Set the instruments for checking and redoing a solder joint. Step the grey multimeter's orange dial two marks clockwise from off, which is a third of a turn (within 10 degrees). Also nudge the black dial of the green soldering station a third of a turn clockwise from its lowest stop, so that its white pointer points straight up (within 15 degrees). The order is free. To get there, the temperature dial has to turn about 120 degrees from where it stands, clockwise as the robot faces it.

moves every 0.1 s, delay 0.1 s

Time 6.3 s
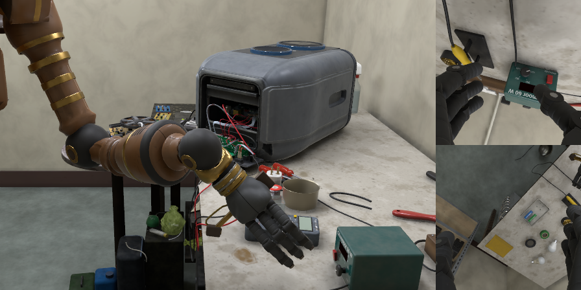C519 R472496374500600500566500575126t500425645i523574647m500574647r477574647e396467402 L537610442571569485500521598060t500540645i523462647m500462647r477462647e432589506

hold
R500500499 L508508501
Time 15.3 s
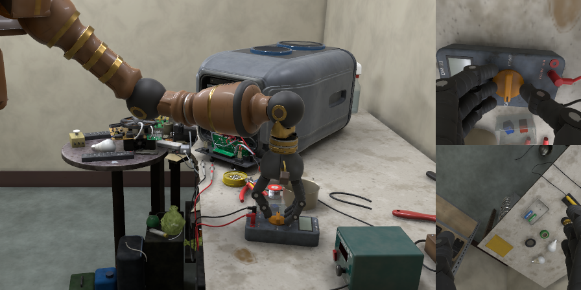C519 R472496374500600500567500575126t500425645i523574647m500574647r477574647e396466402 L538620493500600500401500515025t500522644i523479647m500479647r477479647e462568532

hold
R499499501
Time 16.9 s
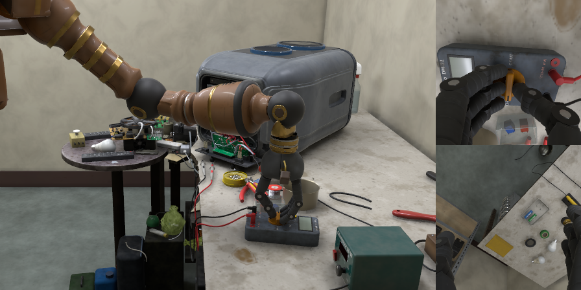C519 R472496374500600500567500575126t500425645i523574647m500574647r477574647e396467401 L538620493500600500401500515006t500513645i523490647m500490647r477490647e462568532

Lt500493497i500504498m500504498r500503498
Lt500489495i500506497m500507497r500506497
Lt500488494i500507497m500508497r500507497
Lt500488494i500507497r500507497
hold
Lm500508497
hold
L499499501500501500500
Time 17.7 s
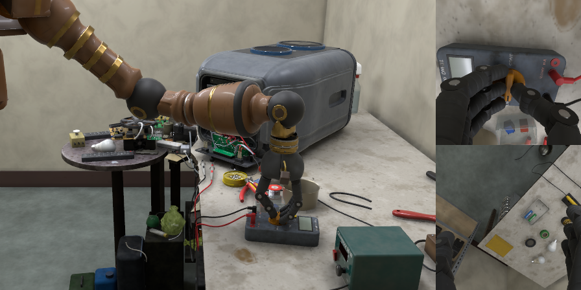C519 R472496374500600500567500575126t500425645i523574647m500574647r477574647e396467401 L538620493500600500401500515004t500512644i523491647m500490647r477491646e462568532

L499499501500508500500
L499499501500516500500
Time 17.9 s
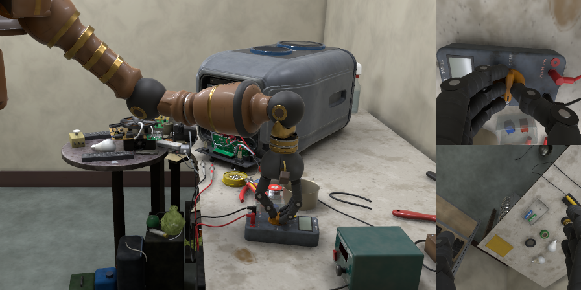C519 R472496374500600500567500575126t500425645i523574647m500574647r477574647e396467402 L538620493500600500402500520004t500512644i523491647m500490647r477491646e462568532

L499499500500524500500
L499499500500531500500
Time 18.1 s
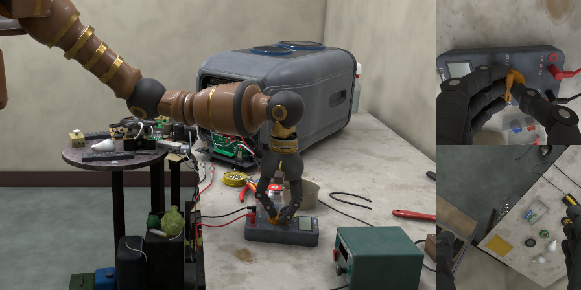C519 R472496374500600500567500575126t500425645i523574647m500574647r477574647e396467402 L538620493500600500405500531004t500512644i523491647m500490647r477491646e462568532

L500499500500537500500
L499499500500540500500
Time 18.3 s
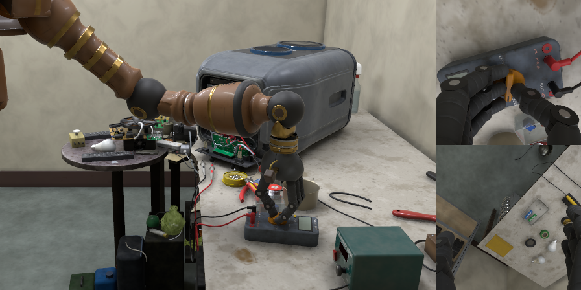C519 R472496374500600500567500575126t500425645i523574647m500574647r477574647e395466402 L538620493500600500420500560004t500512644i523491647m500490647r477491646e462568532

L499499499500541500500
R500501500 L500499500500541500500
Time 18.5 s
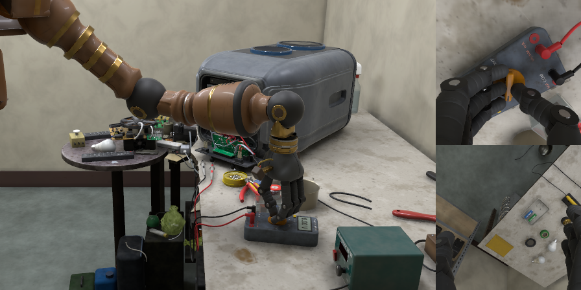C519 R472496375500600500567500575126t500425645i523574647m500574647r477574647e396468401 L538620493500600500443500582004t500512644i523491647m500490647r477491646e462568532

L500499500500541500500
L500499501500542500500
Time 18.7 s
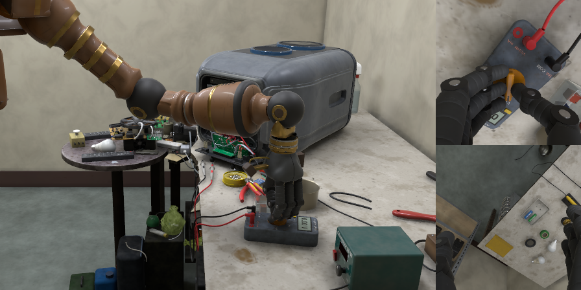C519 R472496374500600500567500575126t500425645i523574647m500574647r477574647e396467402 L538620493500600500463500593004t500512644i523491646m500491647r477491646e462568532

L499499501500542500500
L499499500500541500500
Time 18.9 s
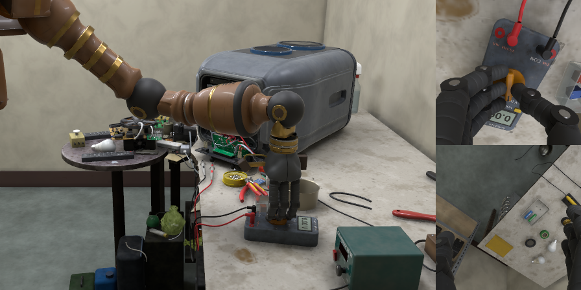C519 R472496374500600500566500575126t500425645i523574647m500574647r477574647e396466402 L538620493500600500502500600004t500512644i523491646m500491647r477491646e462568532

R500499500 L500499500500539500500
L500499499500537499500
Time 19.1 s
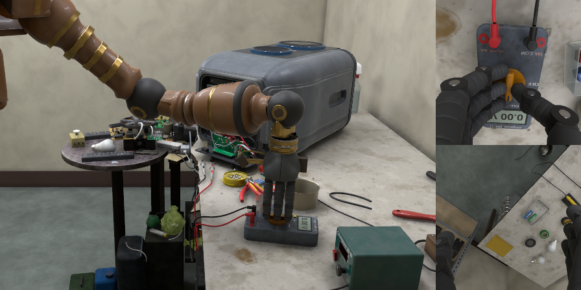C519 R472496374500600500566500575126t500425645i523574647m500574647r477574647e396467402 L538620493499600500531500595004t500512644i523491646m500491647r477491646e462568532

L500499499500531499500
L499499500500524500500
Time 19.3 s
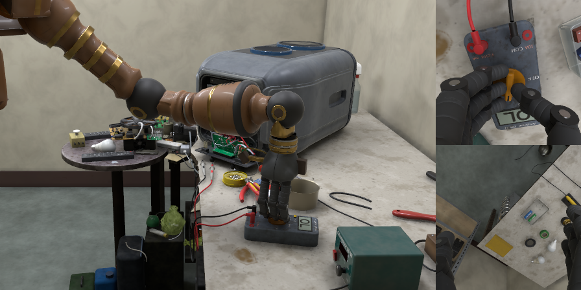C519 R472496374500600500567500575126t500425645i523574647m500574647r477574647e396467401 L538620493500600500554500584004t500512644i523491646m500491647r477491646e461568532

L499499500500514500500
hold
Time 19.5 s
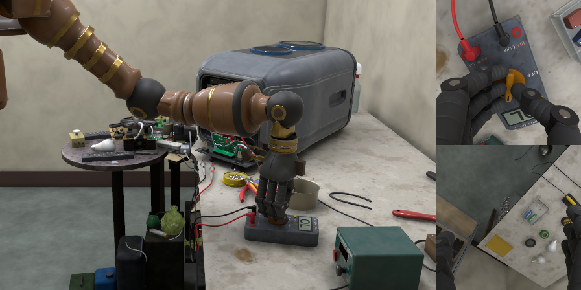C519 R472496374500600500567500575126t500425645i523574647m500574647r477574647e396467402 L538620493500600500563500577004t500512644i523491646m500491647r477491646e461568532

hold
hold
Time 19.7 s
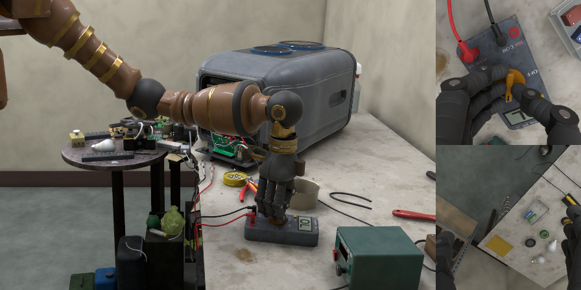C519 R472496374500600500567500575126t500425645i523574647m500574647r477574647e396467402 L538620493500600500564500577004t500512644i523491646m500491647r477491646e461568532

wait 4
Lt500494498i500504499m500504499r500503499
L499498499t500499500i500501500m500501500r500501500
L499496499t500501500i500498500m500498500r500498500
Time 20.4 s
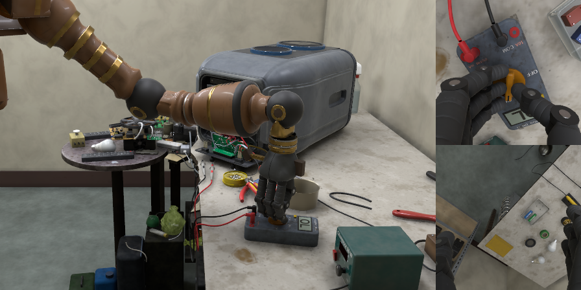C519 R472496374500600500567500575126t500425645i523574647m500574647r477574647e396467402 L538620493500600500563500577004t500513645i523491647m500490647r477491646e461568532

L500495500t500502500i500497500m500497500r500497500
L500492500t500503500i500496500m500496500r500496500
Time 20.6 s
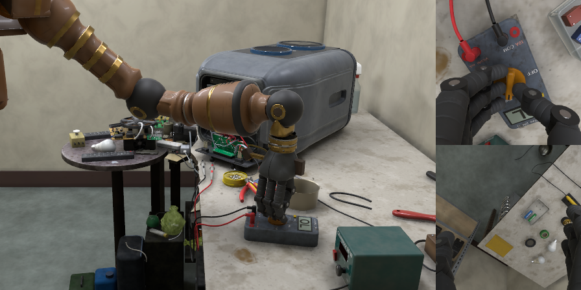C519 R472496374500600500567500575126t500425645i523574647m500574647r477574647e396467402 L538619493500600500563500577007t500514645i523490647m500489647r477490646e462568532

L499489500t500508500i500491500m500491500r500491500
L498482500t500516500i500483500m500484500r500483500
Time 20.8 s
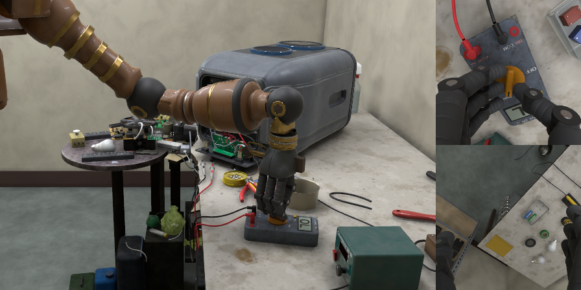C519 R472496374500600500567500575126t500425645i523574647m500574647r477574647e396467402 L538618493500600500563500577011t500515645i523488647m500487647r477488646e462568533

L494475500t500523500i500479500m500479500r500478500
L485471500i500481500m500481500r500481500
